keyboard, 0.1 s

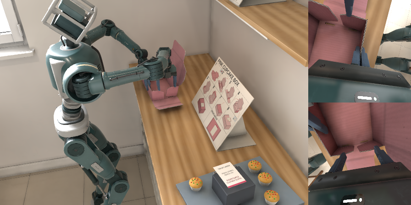R 11 902 1527, 2 100 0, 96 -2 27, 85. L -98 940 1581, 15 83 -54, -96 0 -27, 3. Base. Camera 984, -4 55 83, 100 7 0

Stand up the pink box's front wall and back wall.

R> a6 f3 s2 x1 L> x2
